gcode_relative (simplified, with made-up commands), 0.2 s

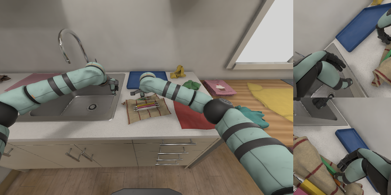R 616 27 934, 0 -1 -100, 98 22 0, 13, tips 13 27 104, 18 53 105, 3 53 106. L 607 186 988, 0 -9 -100, -100 0 0, 30, tips 13 -18 104, 18 -61 105, 4 -61 105. Base. Head 0 35. Camera 155 1 1363, 73 0 -68, 0 -100 0

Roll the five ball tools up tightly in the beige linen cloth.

T1 G91 G1 X-1.8 Y0.0 Z-1.1 A0.0 B0.0 C0.0 S13.8
T2 G91 G1 X0.0 Y0.0 Z0.0 A0.0 B0.0 C0.0 S30.4
